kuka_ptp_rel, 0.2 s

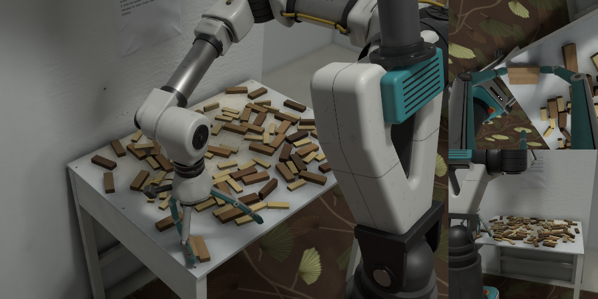R joints 109 2 -116 103 -92 67 -20, 392 102 25, -4 -6 -100, 50 -87 3, 139, tips 0 -44 199, 40 23 200, -119 69 177. Torso joints 141. Base. Camera -222 681 881, 55 -59 -59, -73 -69 1

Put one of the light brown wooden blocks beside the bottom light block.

PTP_REL {A1 -0.28, A2 0.08, A3 -0.29, A4 0.07, A5 -0.39, A6 -0.23, A7 0.14}
GRIP(123.8)
